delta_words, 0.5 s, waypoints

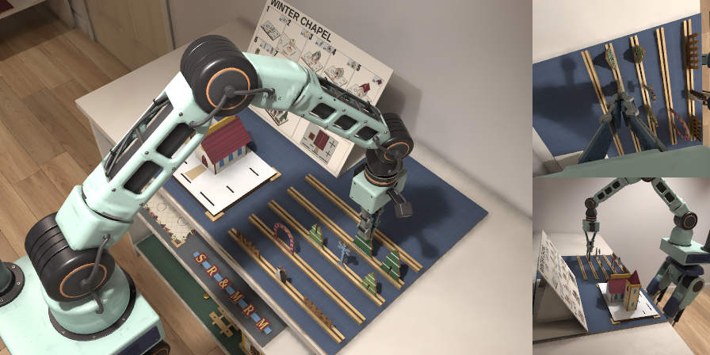R 214 989 676, 0 100 0, -75 -1 -66, 3. Base. Camera 1914, 0 77 64, 100 0 0

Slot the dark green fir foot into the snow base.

R left 12 up 42 away 12 close 3 B500500500
